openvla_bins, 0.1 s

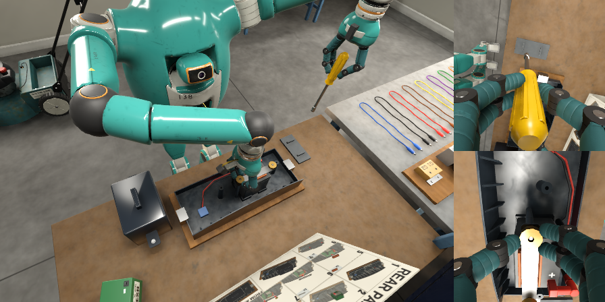R 42 80 655, -8 54 84, -52 -74 42, 19, tips 0 -18 144, 12 18 146, -12 17 146. L 304 -223 625, -6 55 83, 61 68 -41, 13, tips 0 16 145, 12 -12 145, -12 -16 146. Base. Camera 742, 6 -55 -83

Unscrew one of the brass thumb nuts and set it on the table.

128 128 128 125 154 167 44 128 128 128 128 128 128 128 128 128 128 128 128 128 128 128 0 128 128 128 128 128 128 128 128 128 128 128 128
